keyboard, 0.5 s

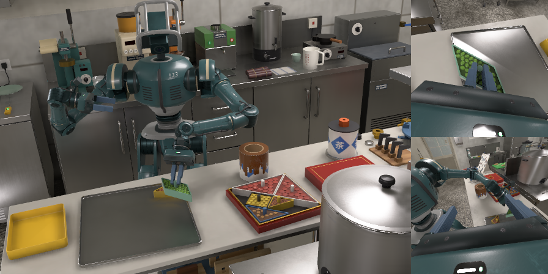R -408 623 1654, 97 24 9, 12 -10 -99, 110. L -163 871 1460, -17 66 -73, -97 0 23, 13. Base. Camera 1008, -2 43 90, 100 6 0

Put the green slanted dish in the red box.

L> d121 f1 s14 q15 x12
